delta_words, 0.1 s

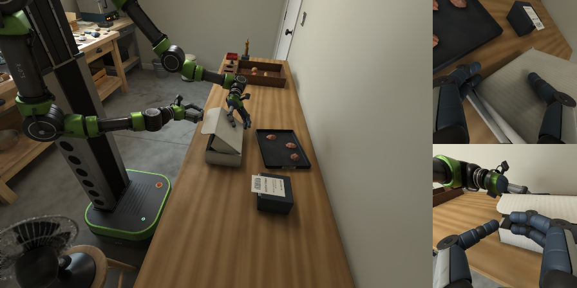R -36 516 811, 97 13 23, 23 0 -97, 16, tips 0 -17 129, 12 16 131, -12 16 130. L 139 558 779, 24 58 -78, -73 -43 -54, 80, tips 0 49 145, 12 -48 147, -12 -48 147. Base. Camera 1476, 3 66 75, 100 -5 0

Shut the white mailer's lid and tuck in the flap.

R right 2 away 3 ccw 1 tipleft 1 open 1t500501500i500500500m500499500 L down 1 tipaway 0 close 1t500500500i500500500m500500500
